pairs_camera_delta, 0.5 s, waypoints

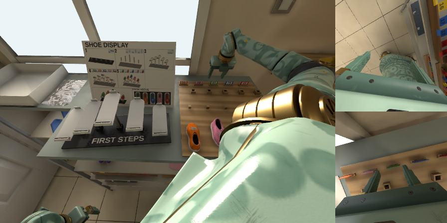R 271 -200 702, 0 44 90, 100 2 -2, 62. L -322 434 467, 0 65 76, 65 -58 50, 110. Base. Head -50 49. Camera 1298, 0 -65 -76

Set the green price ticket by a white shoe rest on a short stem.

R: position x=+5 y=+26 z=+38 rotation rx=+0.5 ry=+0.2 rz=-0.2 | L: position x=+0 y=+0 z=+0 | base forward=+0 left=+0 turn_left=+0.0
